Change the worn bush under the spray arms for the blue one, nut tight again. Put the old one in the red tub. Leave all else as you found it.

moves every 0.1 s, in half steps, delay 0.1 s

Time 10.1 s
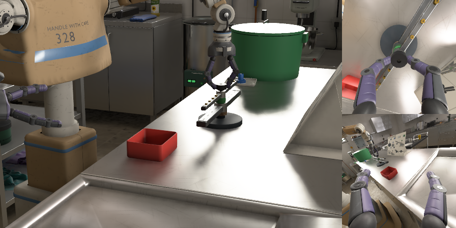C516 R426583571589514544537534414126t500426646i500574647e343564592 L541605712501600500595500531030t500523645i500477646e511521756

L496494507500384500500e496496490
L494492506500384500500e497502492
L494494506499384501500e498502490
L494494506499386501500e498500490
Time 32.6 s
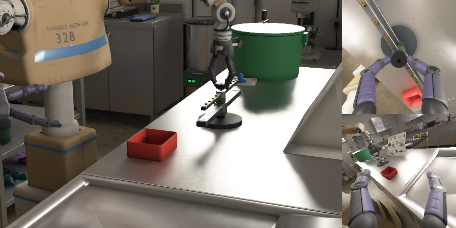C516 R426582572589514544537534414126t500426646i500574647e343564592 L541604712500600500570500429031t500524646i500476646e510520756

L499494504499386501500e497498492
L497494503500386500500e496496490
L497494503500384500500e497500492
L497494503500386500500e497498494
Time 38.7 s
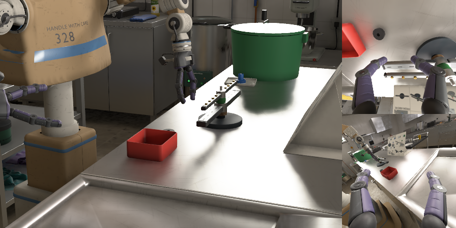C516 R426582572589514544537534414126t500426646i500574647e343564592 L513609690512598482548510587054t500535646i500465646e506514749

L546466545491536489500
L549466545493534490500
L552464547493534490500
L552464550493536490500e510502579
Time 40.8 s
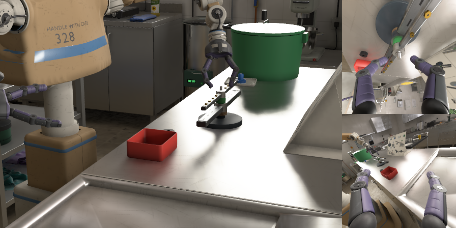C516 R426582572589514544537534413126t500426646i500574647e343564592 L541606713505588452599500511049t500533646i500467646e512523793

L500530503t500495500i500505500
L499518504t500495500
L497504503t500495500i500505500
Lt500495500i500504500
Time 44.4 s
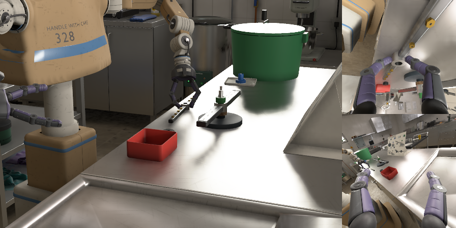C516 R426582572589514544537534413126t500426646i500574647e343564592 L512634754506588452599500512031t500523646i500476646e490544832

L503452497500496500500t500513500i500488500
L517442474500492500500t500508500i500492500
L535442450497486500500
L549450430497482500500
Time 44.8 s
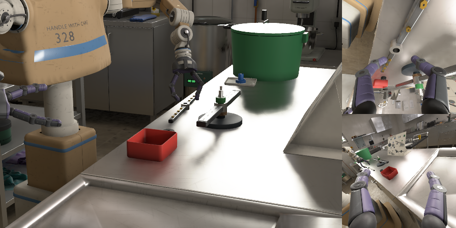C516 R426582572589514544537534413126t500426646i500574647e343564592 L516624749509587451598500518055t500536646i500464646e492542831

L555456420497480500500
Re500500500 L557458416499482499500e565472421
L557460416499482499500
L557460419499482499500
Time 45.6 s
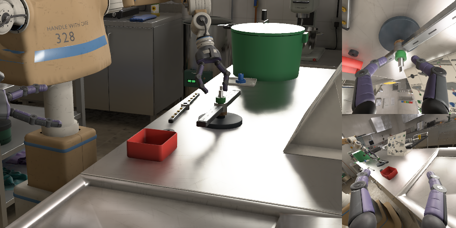C516 R427583572589514544537534413126t500426646i500574647e343564592 L537609718520586453592501540055t500536646i500464646e510534804

L507494493
L500498503499500499500
hold
L500500503t500495500i500505500
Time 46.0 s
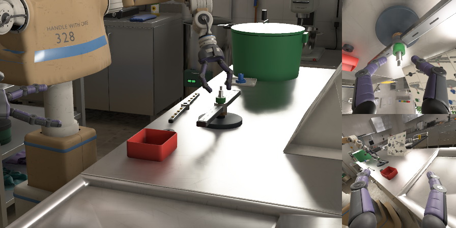C516 R426582572589514544537534414126t500426646i500574647e343564592 L539608715522586453591500543055t500536646i500464646e512533800

L501516499
L504534493i500505500
L504538493t500496500i500505500
L504530493t500496500i500505500e505508483
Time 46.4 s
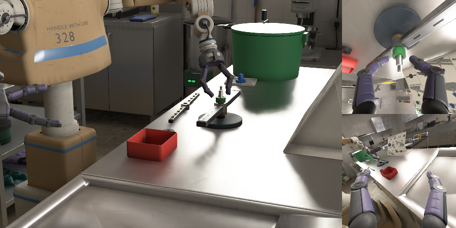C516 R426582572589514544537534413126t500426646i500574647e343564592 L540613714522586453591500542046t500531646i500469646e512535798

L500516497t500496500i500505500e504502487
Lt500496500i500505500
Lt500496500i500505500
Lt500496500i500505500
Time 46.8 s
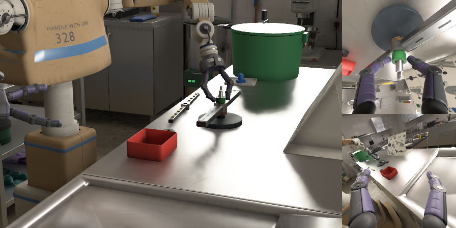C516 R426582572589514544537534413126t500426646i500574647e343564592 L540616713522586453591500542034t500526646i500475646e513536796

L500498503t500496500i500505500
Lt500499500i500501500
Lt500494498i500510497
Lt500488496i500519493
L500494503t500484494i500524490
L500474503
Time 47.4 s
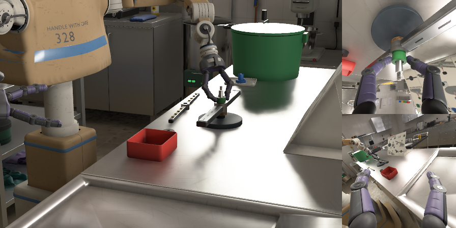C516 R426582572589514544537534414126t500426646i500574647e343564592 L540616713522586453591500542027t500523645i500479646e513536796

L499448504t500484495i500524491
L499424504
L494418500
L470434488
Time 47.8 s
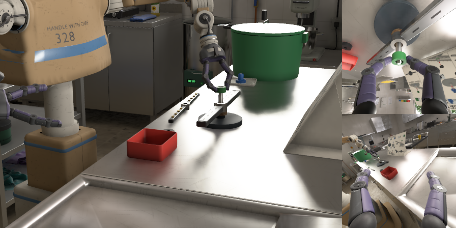C516 R426582572589514544537534414126t500426646i500574647e343564592 L540603713522585453590500543027t500522646i500479646e512530798

L442462474500502500500
L425496463
L416526460
L416542460e513506440
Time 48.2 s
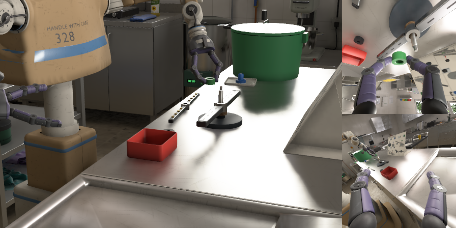C516 R426582572589514544537534413126t500426646i500574647e343564592 L528600707522585453591499542027t500522646i500479646e513528794

L417548462499502501500
L422554463
L426562467500502500500
L442576474500502500500
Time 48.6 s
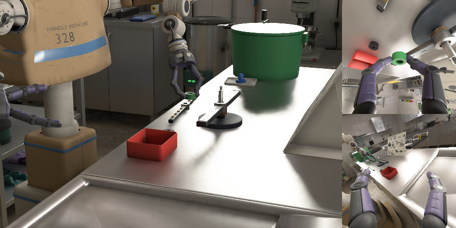C516 R426582572589514544537534413126t500426646i500574647e343564592 L512611698521585453591500541027t500522646i500479646e515531782

L459584482500502500500
L479580493500502500500
L492572500
L501552504
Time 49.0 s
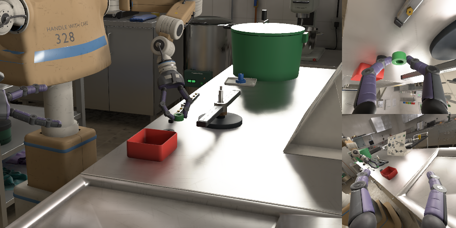C516 R426583572589514544537534413126t500426646i500574647e343564592 L505628695521586453592500540027t500522646i500479646e516543771

L500534506
L500516506
hold
hold
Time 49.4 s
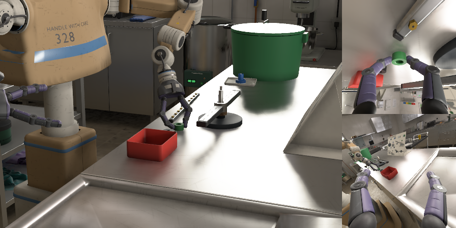C516 R426582572589514544537534414126t500426646i500574647e343564592 L505634695521586453592500540027t500522646i500479646e515550772

hold
L500498503t500492497i500512496
Lt500501500i500501500
L500496503t500502500i500498500
L500492503t500504500i500496500e500490494
L499472501t500510500i500489500e503476494
L499448501500502500500t500518500i500482500e504458496
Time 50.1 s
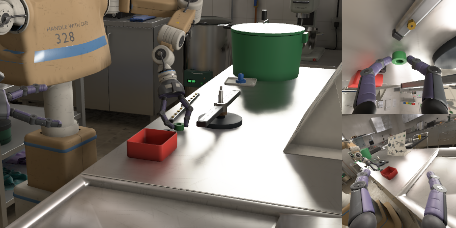C516 R426582572589514544537534414126t500426646i500574647e343564592 L505634695521586453592500540034t500526646i500475646e515549772

L501426504500506500500t500513500i500485500
L507412507500510500500i500491500
L526408517501512501500i500497500
L548410528501514501500
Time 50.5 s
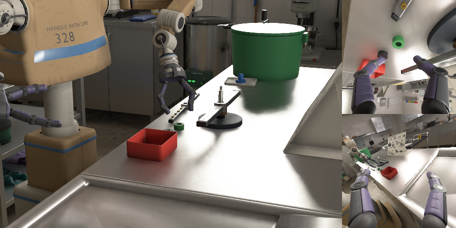C516 R426583572589514544537534414126t500426646i500574647e343564592 L506618696519585452594500535065t500541646i500459647e516539774

L567422537500512500500
L578430543500510500500
L583442544501510501500e485472558
L587450545501510501500e486480545
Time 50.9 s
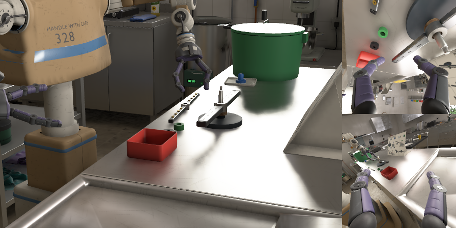C516 R426582572589514544537534414126t500426646i500574647e343564592 L519603703514586451596500528065t500541646i500459647e514530789

L593464548500512500500e488488538
L587486548501512499500
L564530537501514499500
L536568521501514499500
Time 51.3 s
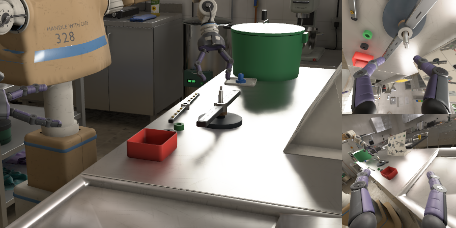C516 R426582572589514544537534413126t500426646i500574647e343564592 L538598712510586450598500519065t500541646i500459647e512527797

L514580508500512500500
L504570504500508500500
L497540503
L497514503
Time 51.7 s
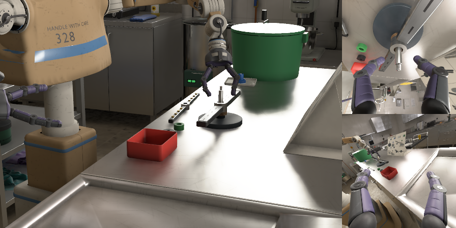C516 R427583572589514544537534413126t500426646i500574647e343564592 L541614713505587450599501511065t500541646i500459647e513535795

L497500503499500499500
hold
hold
hold
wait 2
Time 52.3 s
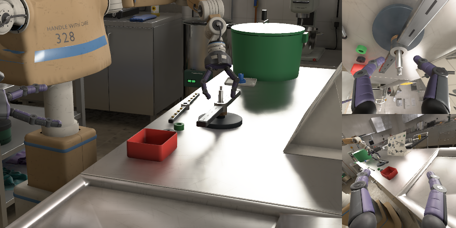C516 R426582572589514544537534413126t500426646i500574647e343564592 L540614713506586450599500511065t500541646i500459647e513536796

L499496501
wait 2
L500498503
hold
L500508503t500495500i500505500
L499526504
L499536504t500495500i500505500
L499534504t500495500i500505500
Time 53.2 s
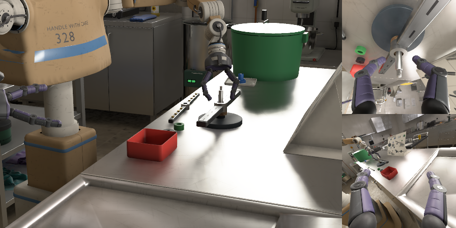C516 R426582572589514544537534413126t500426646i500574647e343564592 L541616713505586450599500511059t500538646i500462647e513537795

L499524501t500495500i500505500
Lt500495500i500505500
Lt500495500i500505500
L499498504t500495500i500505500
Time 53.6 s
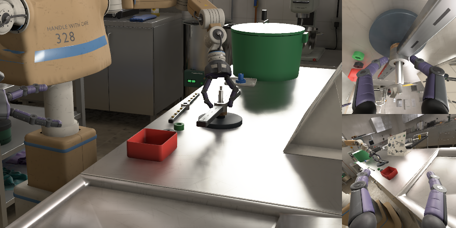C516 R426582572589514544537534414126t500426646i500574647e343564592 L541622713505586450599500511046t500531646i500468647e514540794

Lt500495500i500505500
Lt500501500i500502500
Lt500490497i500516495
Lt500478493i500531488
L500498503t500470488i500541480
hold
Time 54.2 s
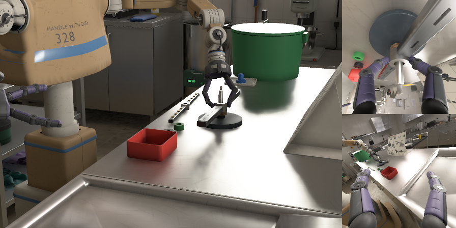C516 R426582572589514544537534413126t500426646i500574647e343564592 L541622713506586450599500511037t500527646i500473646e514540794

L500482503t500471488i500541480
L499454504
L499424501e497458506
L497408503e494446506
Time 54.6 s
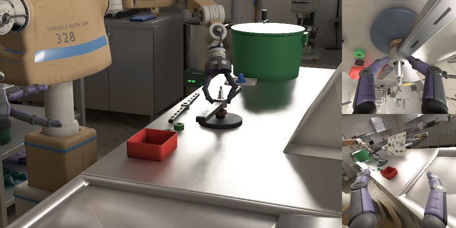C516 R427582572589514544537534414126t500426646i500574647e343564592 L541617713506586450599500511036t500526645i500473646e513538795

L496400507e492450509
L495404520e488458519
L489432543
L481482577
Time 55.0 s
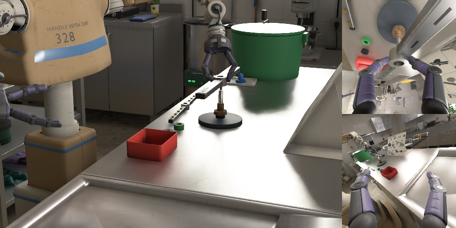C516 R426583572589514544537534414126t500426646i500574647e343564592 L540598715506586450599500512036t500526645i500473646e511529798

L474526601
L475546606500502500500
L476554599
L474560595
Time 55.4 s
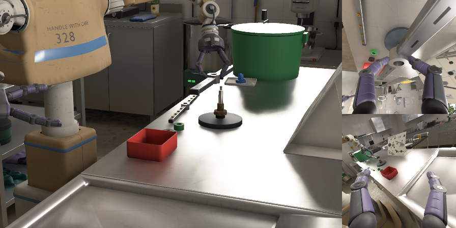C516 R426582572589514544537534414126t500426646i500574647e343564592 L535606737506586450599500511036t500526645i500473646e502534818

L476566591
L476574588
L481578568
L489580543
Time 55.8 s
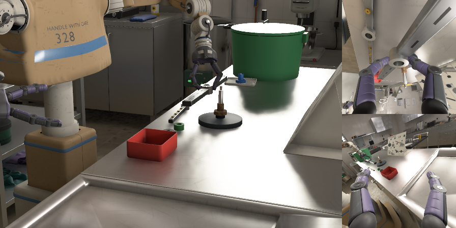C516 R426582572589514544537534413126t500426646i500574647e343564592 L531619752506586450599500511036t500526645i500473646e495539827

L495568520
L497550509
L497526503
L499508501
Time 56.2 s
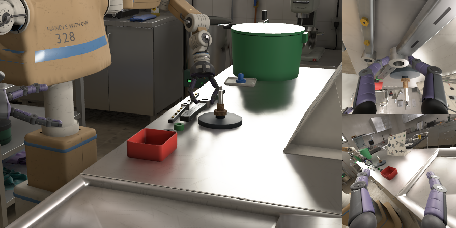C516 R427582572589514544537534413126t500426646i500574647e343564592 L530632756505586450599500511036t500526645i500473646e494543828

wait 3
Lt500485495i500523493
Lt500501500i500501500
L499496501t500502500i500498500
L499492501t500503500i500496500
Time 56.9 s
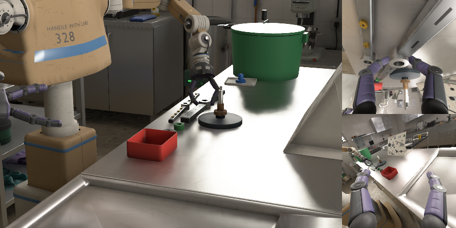C516 R426582572589514544537534413126t500426646i500574647e343564592 L530632756505586450599500511041t500529646i500471646e495543828

L499476501t500508500i500492500
L500458497500498500500t500509500i500492500
L503450477499492499500t500506500i500495500
L508452452497484500500e518484484
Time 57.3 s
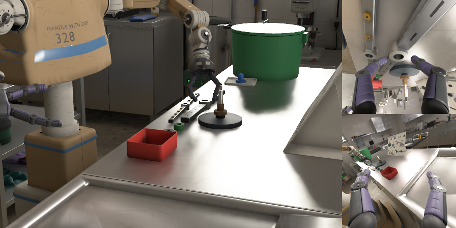C516 R426582572589514544537534413126t500426646i500574647e343564592 L530627755506586450599500512055t500537646i500464646e494543829

L516462429497480500500e533482463
L520470413497480500500e547482446
L519478409497482500500
L519476406496480499500
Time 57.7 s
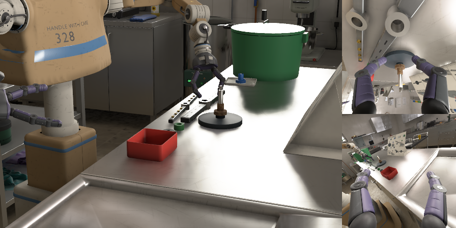C516 R427582572589514543537534413126t500426646i500574647e343564592 L534620740513586450597500525057t500537646i500464646e499539822

L517476411496480499500
L517478413497480497500
L515482428497484497500
L512484445496486499500
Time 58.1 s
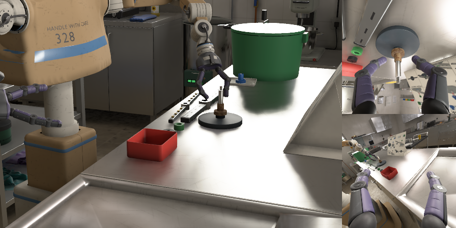C516 R426583572589514544537534413126t500426646i500574647e343564592 L538616719521584451592500539057t500537646i500464646e510537805

L507490470
hold
hold
hold
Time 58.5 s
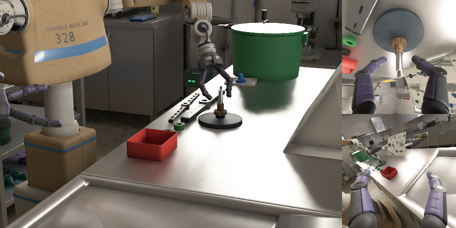C516 R426582572589514544537534413126t500426646i500574647e343564592 L539615715523584450591500542057t500537646i500464646e511537801

hold
hold
L501516496t500495500i500505500
L504534493
L504540490t500495500
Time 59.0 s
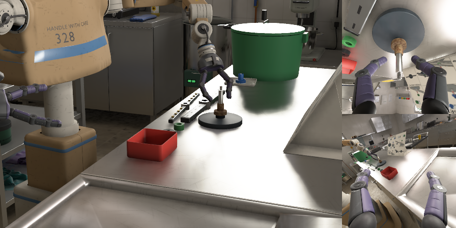C516 R426582572589514544537534413126t500426646i500574647e343564592 L540618714523584450591500542050t500534646i500467646e512539800

L504530493t500496500i500504500
L501516499t500496500i500504500
Lt500496500i500505500
Lt500496500i500504500
